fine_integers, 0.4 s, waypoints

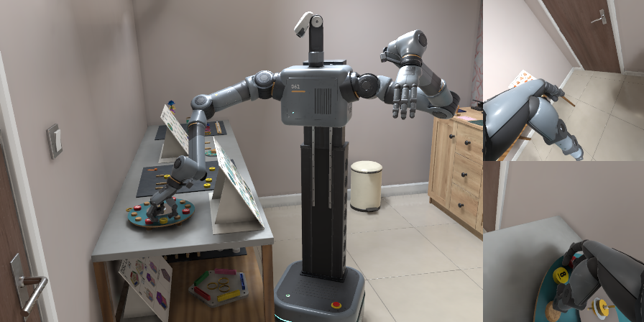R 627 -454 32, 0 -1 -100, 68 -73 0, 22, tips 17 20 107, 26 74 109, 6 44 71, -13 42 62. L 477 374 451, 0 0 -100, -100 0 0, 96, tips 17 13 122, 29 -106 123, 6 -107 125, -18 -107 121. Base. Camera 1896 459 736, -87 -39 -30, -39 92 -5
62672,-45375,3223,29172,11493,-74,2240,1654,1975,10706,2644,7373,10856,560,4357,7147,-1332,4156,6224,47706,37435,45136,22209,-22215,-5,9600,1684,1261,12196,2906,-10596,12350,560,-10688,12460,-1799,-10703,12099,0,0,0

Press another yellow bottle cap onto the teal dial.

60243,-49225,7455,29104,11612,-182,2501,1754,1775,10706,2644,7473,10856,560,4393,7469,-1336,4078,6605,47665,37468,45116,22209,-22214,1,9600,1684,1261,12196,2906,-10596,12350,560,-10688,12460,-1799,-10703,12098,11,0,1
